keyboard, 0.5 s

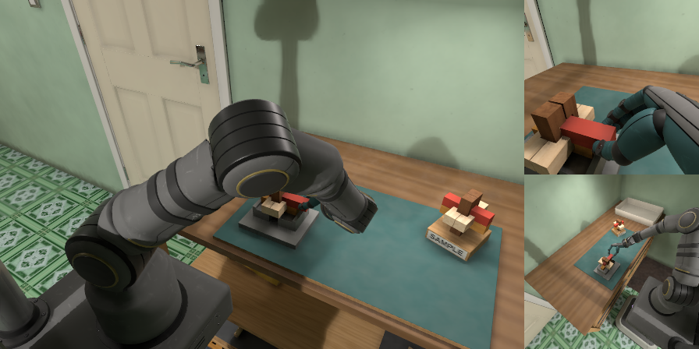R 78 544 649, -61 68 40, 53 -3 85, 18, tips 12 22 104, 17 53 105, 4 53 106. Base. Camera 1462, -2 58 81, 100 4 0

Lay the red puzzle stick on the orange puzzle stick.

> a16 w9 x15
